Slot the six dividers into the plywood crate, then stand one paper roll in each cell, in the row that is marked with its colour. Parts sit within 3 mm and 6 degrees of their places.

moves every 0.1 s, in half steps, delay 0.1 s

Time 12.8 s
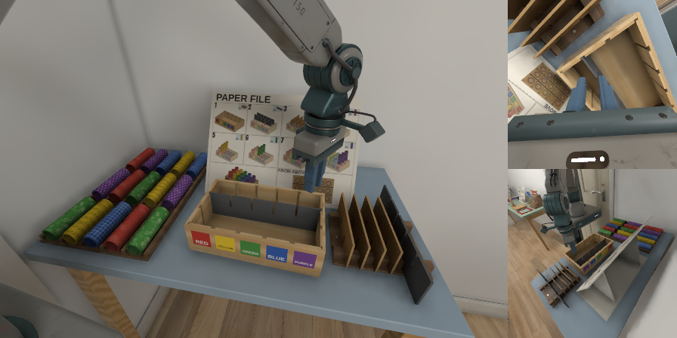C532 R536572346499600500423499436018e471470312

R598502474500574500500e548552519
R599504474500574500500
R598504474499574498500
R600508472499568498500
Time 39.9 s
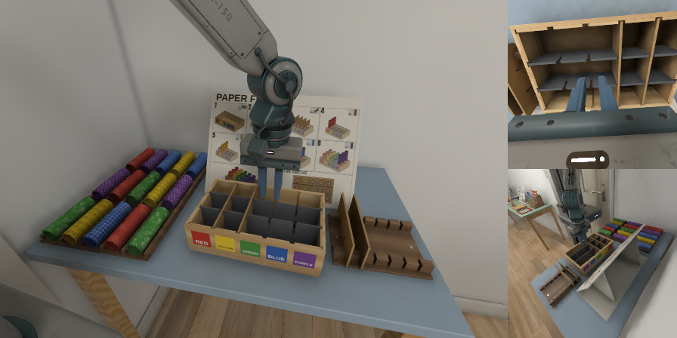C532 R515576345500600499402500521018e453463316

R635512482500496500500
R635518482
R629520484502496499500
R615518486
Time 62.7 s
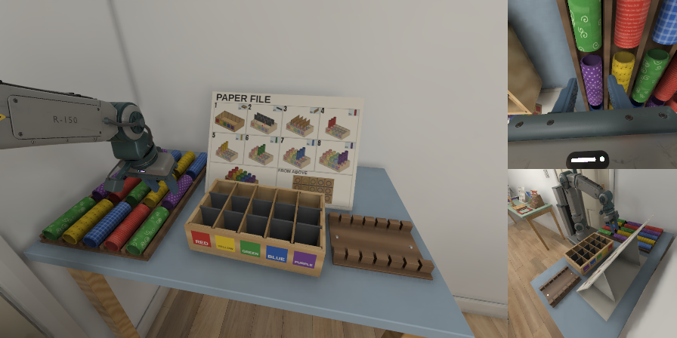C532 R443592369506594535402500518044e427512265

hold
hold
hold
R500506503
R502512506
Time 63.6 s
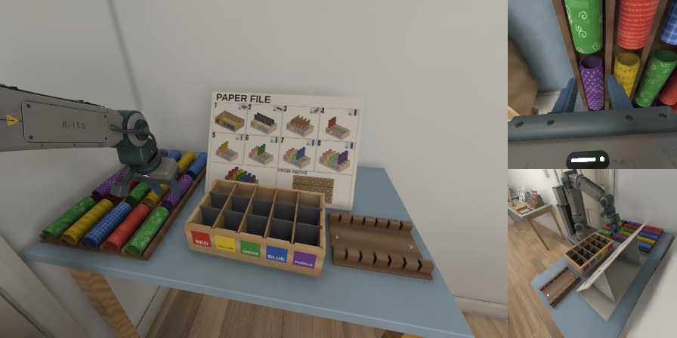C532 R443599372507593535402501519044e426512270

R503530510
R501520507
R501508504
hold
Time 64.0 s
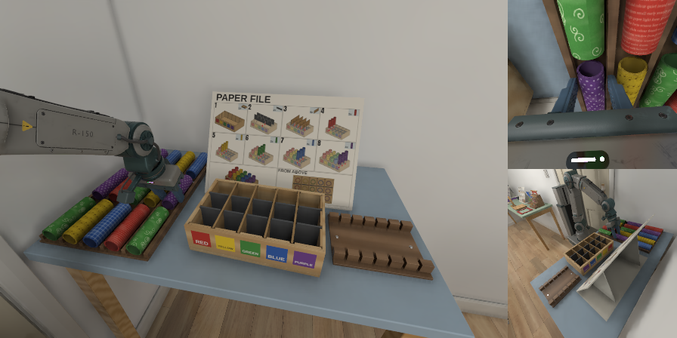C532 R444602374507593535402501519044e424512274

hold
R501502502500500500480
hold
hold
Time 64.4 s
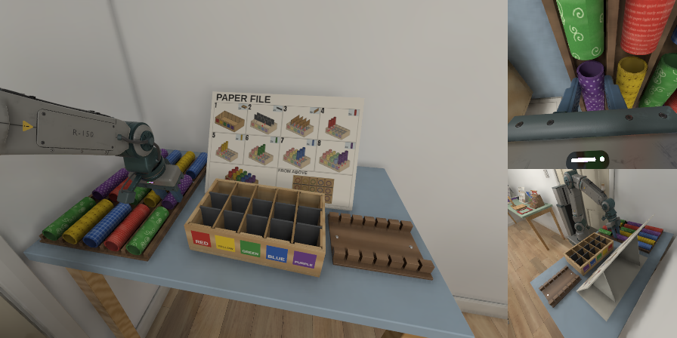C532 R444602374507593535402500518030e424512274

hold
R500496500
R502484499500500500492
R503458497497498500500
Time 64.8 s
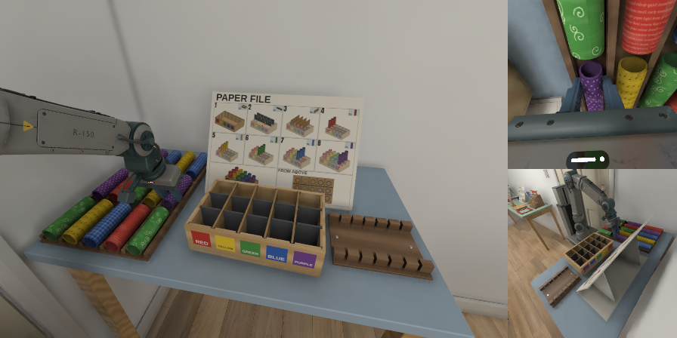C532 R444600374507593535402500519029e425512273

R506430495493494495504
R518410487481484487500
R535400476466472476500
R557404462454462471500
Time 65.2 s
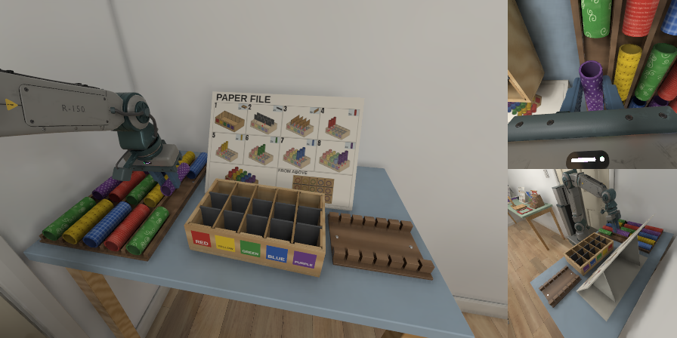C532 R449582370513597521401513504029e425512272

R575414452447458466500
R591430443446456465500
R601444440445456463500
R608458436445456463500
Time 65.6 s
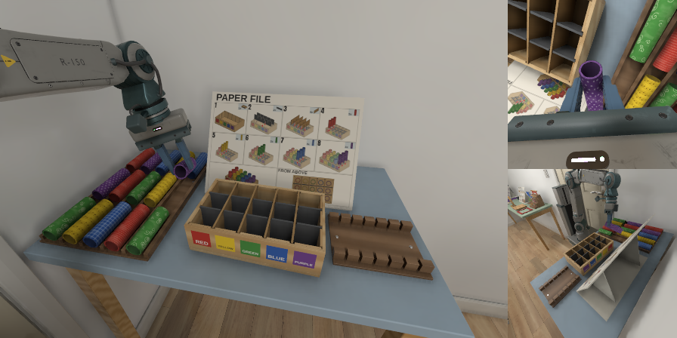C532 R467568358534594492411530466029e424513278

R613468435443456462500
R614474436443456462500
R615478438445456463500
R617480440445454463500
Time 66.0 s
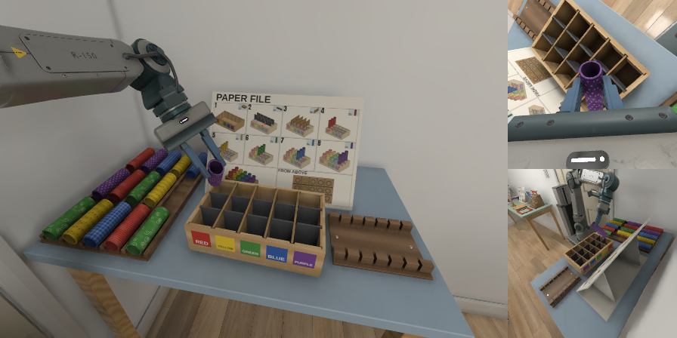C532 R489563345560575474434529431029e424513279

R617482440446454462500
R615484444446454462500
R615486446448456463500
R610492453453460469500
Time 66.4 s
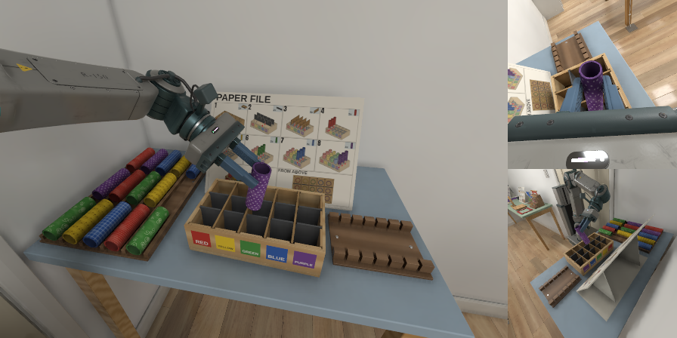C532 R509559335582550472461514409029e426512273

R600500459465470477500
R580508471477480485500
R554512483
R529510491
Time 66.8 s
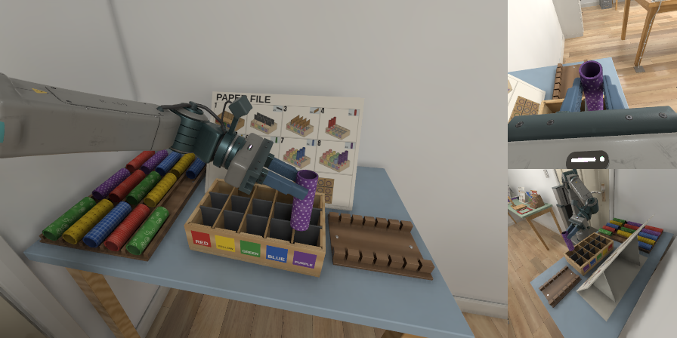C532 R526560329590536477475500403029e428512271

R513504497
R504502499
hold
hold
R500508500
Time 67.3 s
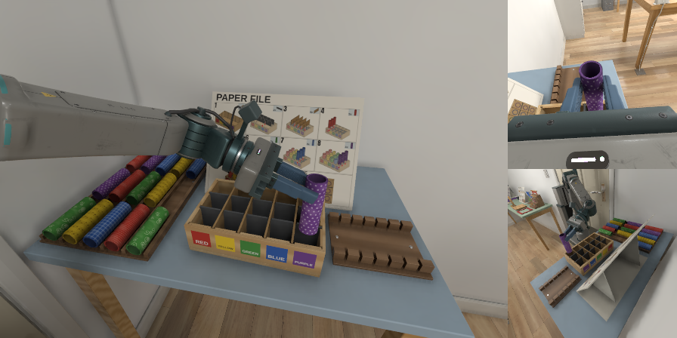C532 R527561328590536478476500403029e428512272

R498516501
R498530501499500498500
R500542500
R500554500
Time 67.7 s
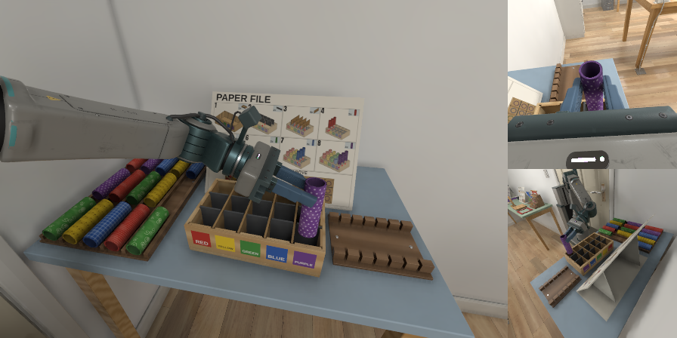C532 R527565329591536478476500403029e428513275

R500560500
R500560500
R502554499
R499540498
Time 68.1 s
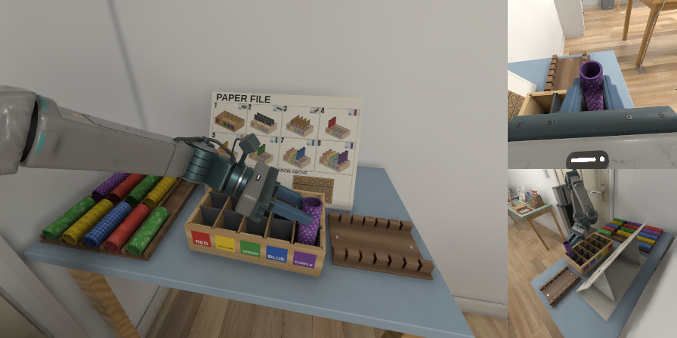C532 R527578329591535477476500403029e428514281

R498528501
R498516501
R500508500
R500502500
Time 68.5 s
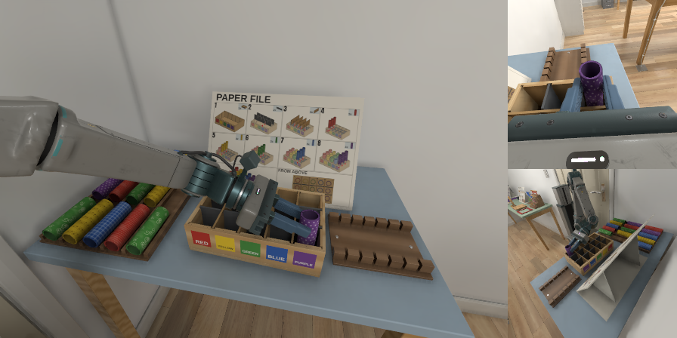C532 R527582329591535478476500403029e428514284

hold
hold
R500500500500500500515
hold
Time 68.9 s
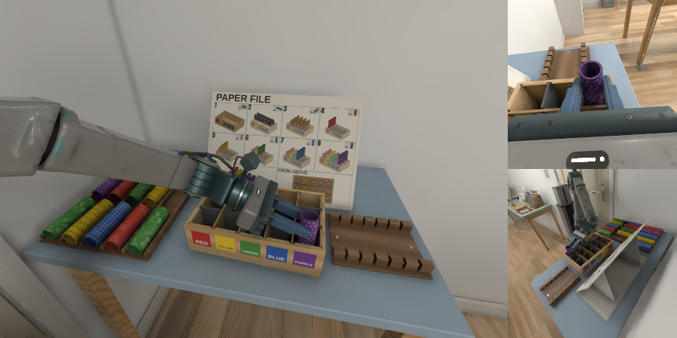C532 R527582329591535478476500403043e428514284

hold
hold
R494496500
R486492502
R465482509501500502500
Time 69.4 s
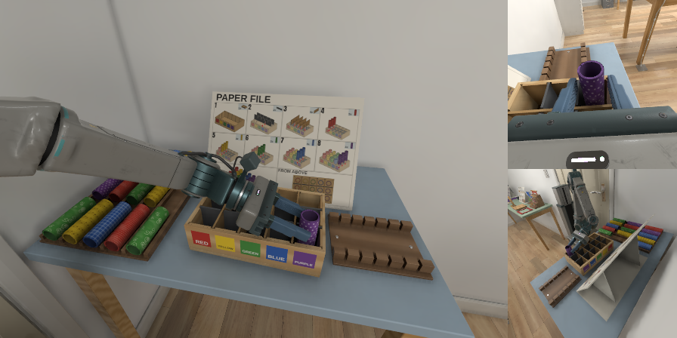C532 R527581329591535478476500403044e427514283

R442474515
R416472522510508505500
R391482530519516513500
R377494537531526521500
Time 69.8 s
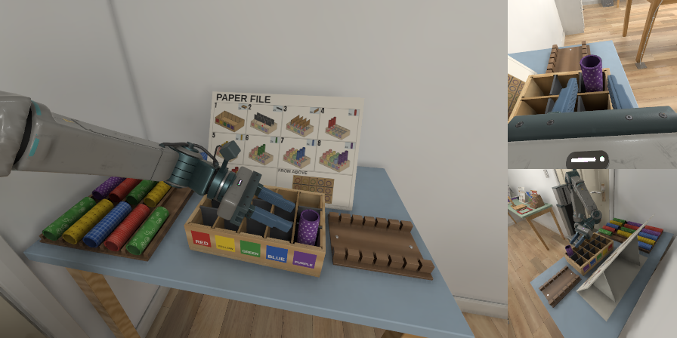C532 R513577332589539477473504404044e426513276

R372504538539532527500
R372514541543538529500
R372520541544538530500
R370522542546538532500
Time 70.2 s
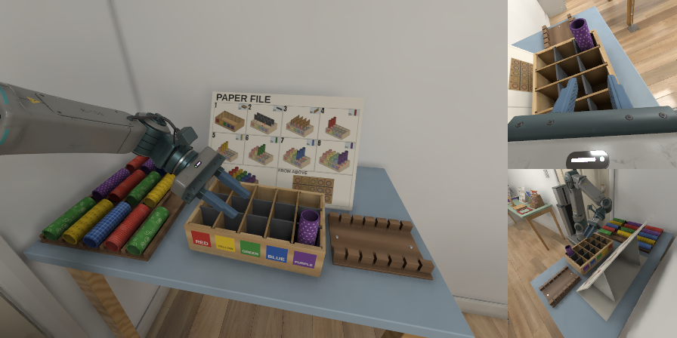C532 R485579341572563472448524418044e424513277

R372522544546538532500
R372522547546540532500
R371524550546540532500
R371522550546538532500
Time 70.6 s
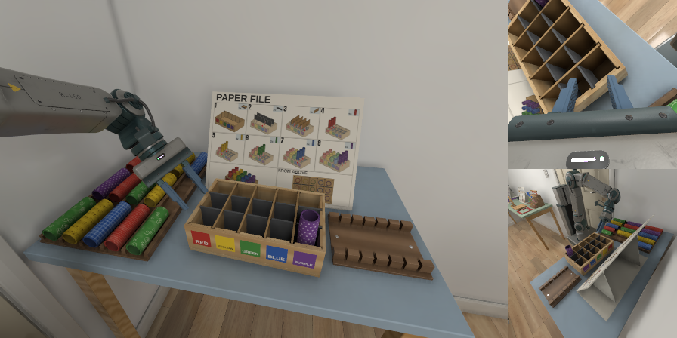C532 R462582350553582478426533441044e422513278

R371520550546538532500
R370518551546538532500
R371518552547538533500
R371516552546538532500
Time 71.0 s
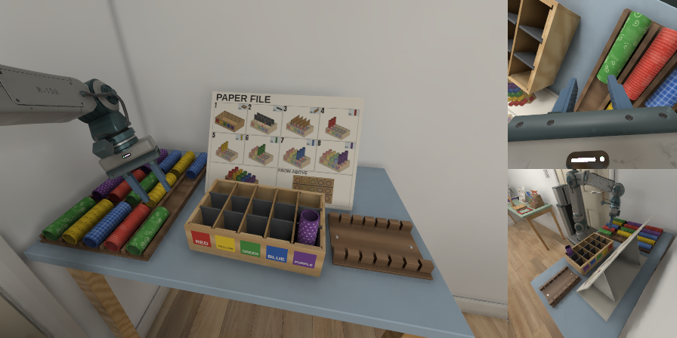C532 R437586360532595496408529473044e421513276

R372516554546538532500
R372514554546538532500
R374514553544536530500
R381510549536530524500
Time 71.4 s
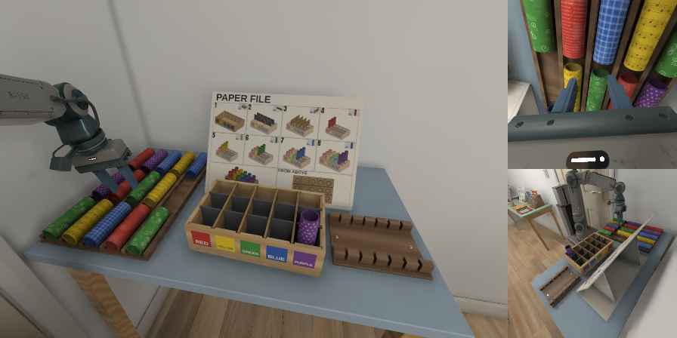C532 R411589371514597521401513505044e420513275

R395512543526520518500
R421510534515510511500
R447506521508504506500
R471502512
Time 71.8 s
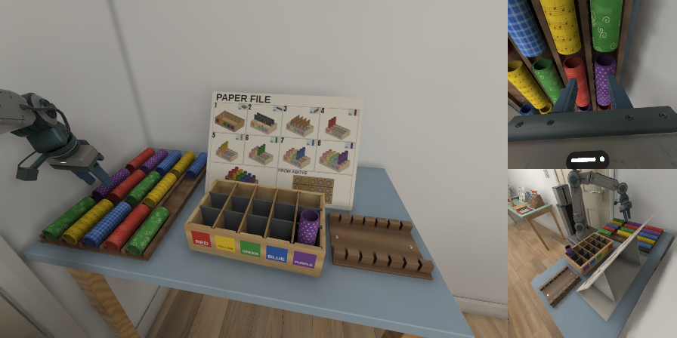C532 R392591379508594534402501518044e417513279

hold
hold
hold
hold
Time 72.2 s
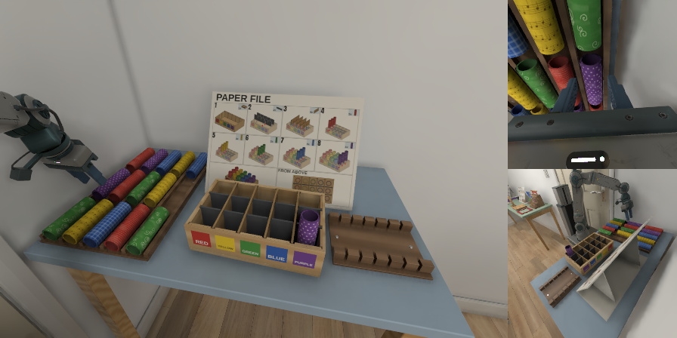C532 R390592380507593535402501518044e416513280

hold
R503506503
R502512506
R503524510
R503532513
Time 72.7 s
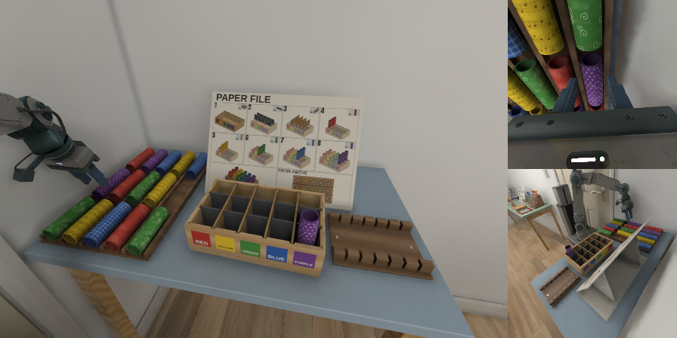C532 R390595381507593535402501518044e416514281

R503538516
R502536514e483506520
R502528511
R500518506500500500500
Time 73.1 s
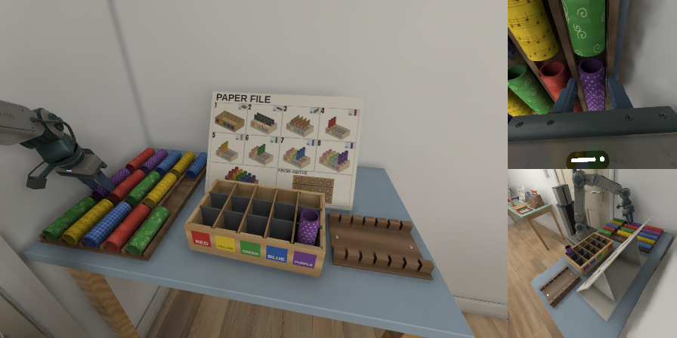C532 R391601384507593535402501518044e413515285

R503508503
R500504500
hold
hold
R500502500500500500480
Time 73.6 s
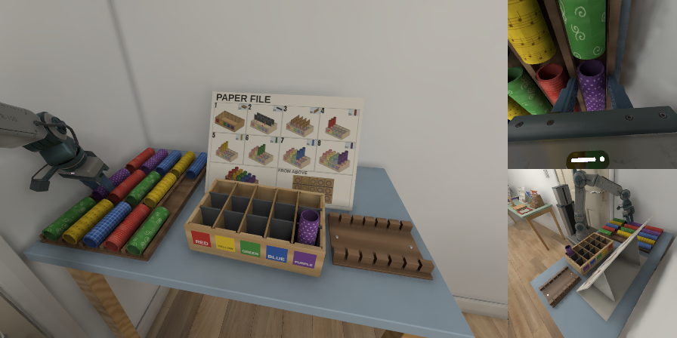C532 R391602384507593535402501518043e413515286

hold
hold
hold
R500496500
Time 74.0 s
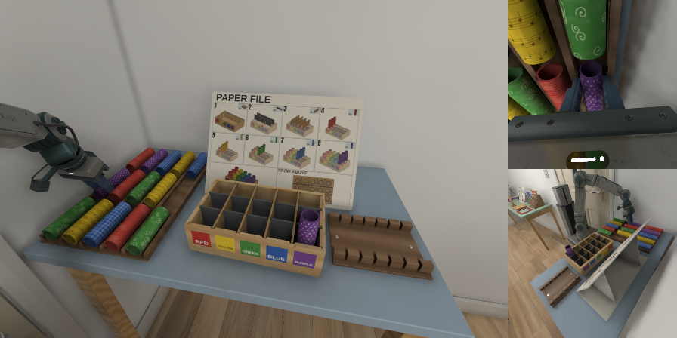C532 R391602384507593535402501518029e413515286

R500484500500500500492
R504462499499500498500
R512438495496498498500
R533422490490494495504
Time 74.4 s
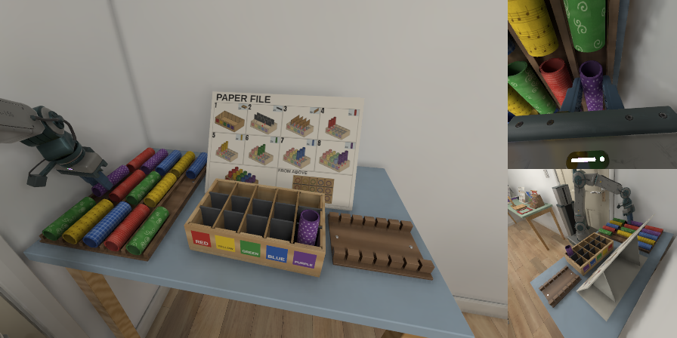C532 R392595383508594534402502518029e414514284

R564414479482486489500
R592422472473478481500
R609434464465470477500
R619448461459468474500
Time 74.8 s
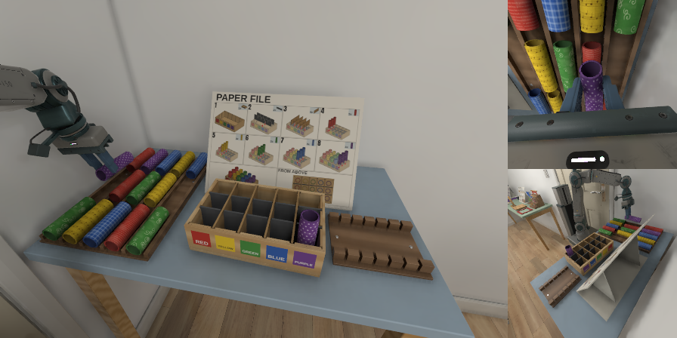C532 R408580378514597520401514502029e418513281

R625456459458466473500
R628464459458466470500
R631470459458466470500
R632472458457466471500
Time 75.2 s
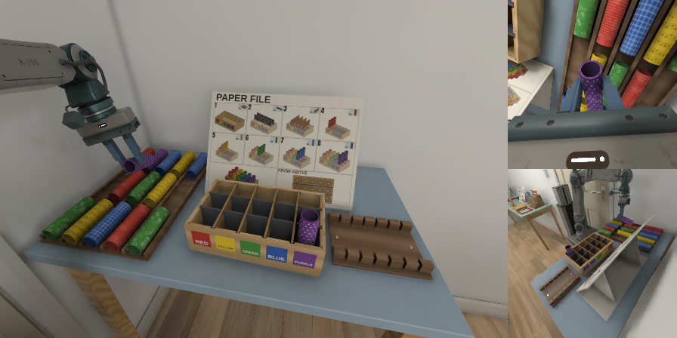C532 R436571368532595494409529470029e419514283

R634472459457466471500
R634474459458466470500
R635474461458466470500
R635474461458466470500
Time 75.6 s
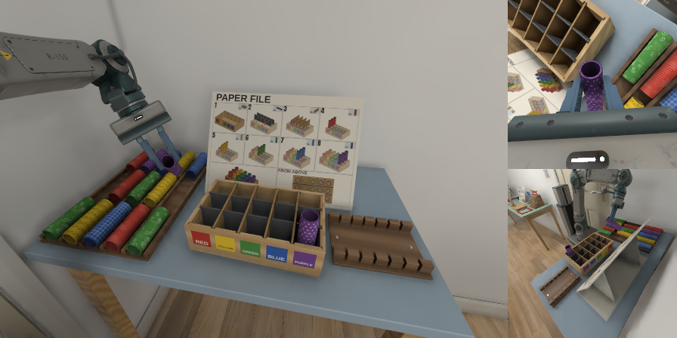C532 R459566361550584480423532445029e421514285

R635474464457466471500
R632476463458466470500
R633478465458466470500
R633480465458464470500
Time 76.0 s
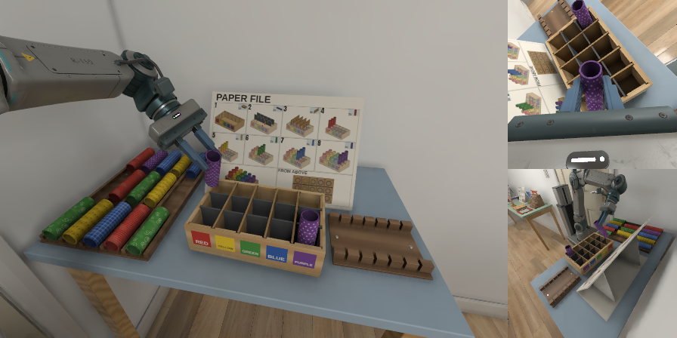C532 R489560352572563471447523418029e423514285

R635482466457464471500
R634488469461466473500
R633494471462468474500
R624502473469474479500
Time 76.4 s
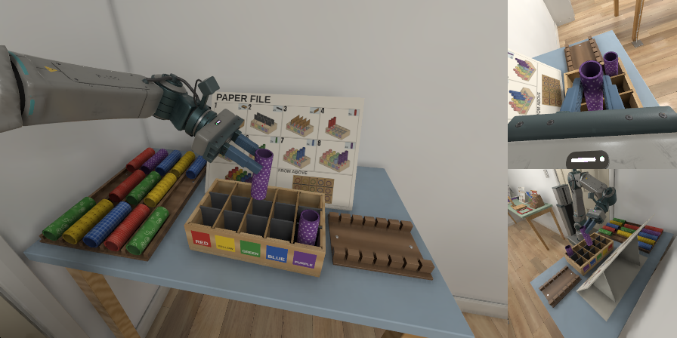C532 R512558346586544473467508406029e426514283

R605510476480482486500
R579516482491488492500
R552514490e502502514
R529510494499498498500
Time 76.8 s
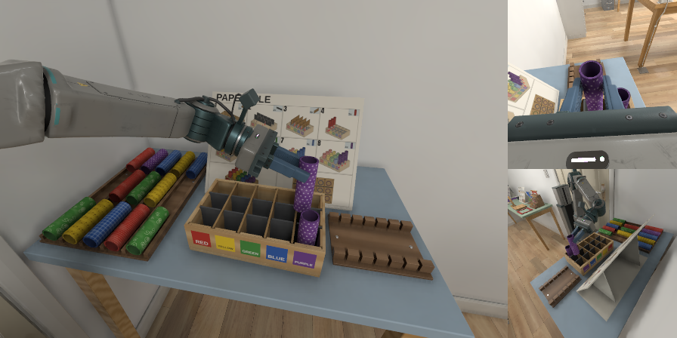C532 R529560341590536477475501403029e428514286

hold
R504502499
hold
hold
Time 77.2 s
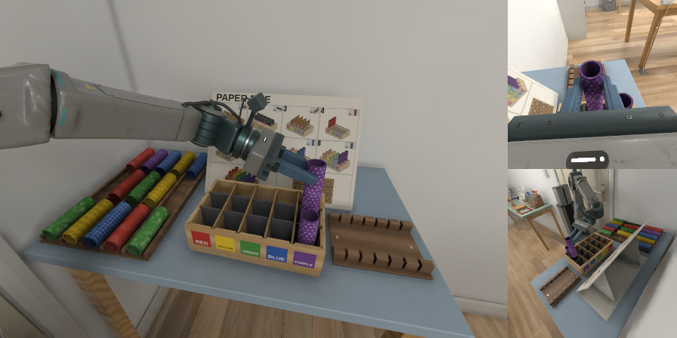C532 R530561342591535477475500403029e428515287

R500506500
R500516500
R500530500
R500544500
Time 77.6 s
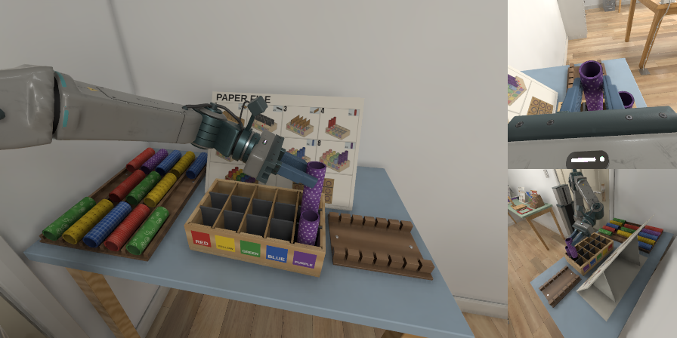C532 R530564342591535477476500403029e428515288

R500554500
R500560500
R500558500
R500552500
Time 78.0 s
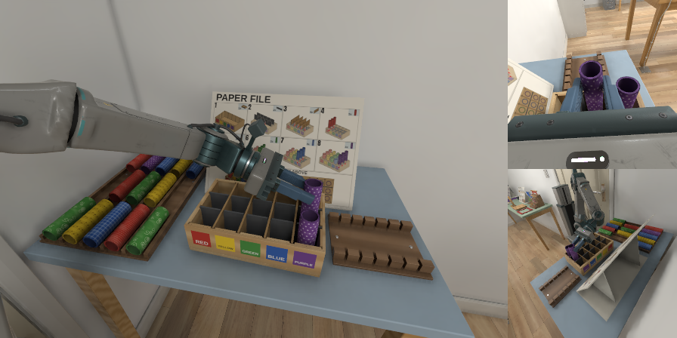C532 R531575342591535477476500403029e428516293

R500542500
R500528500
R500516500
R498508501500498500500
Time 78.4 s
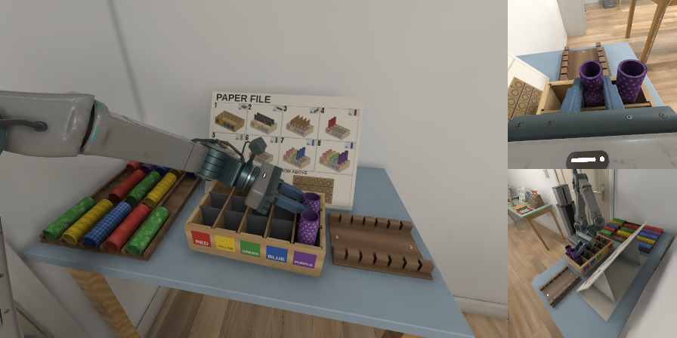C532 R531582342591535477476500403029e428517297

hold
hold
hold
R500502500498500501515
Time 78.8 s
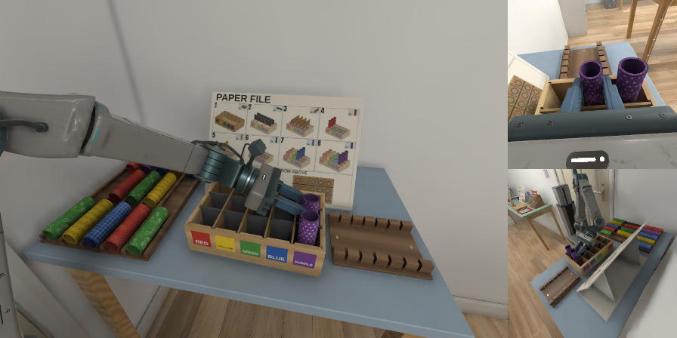C532 R530582342591535478476500403029e428517296

hold
hold
hold
R496496501
R484490503
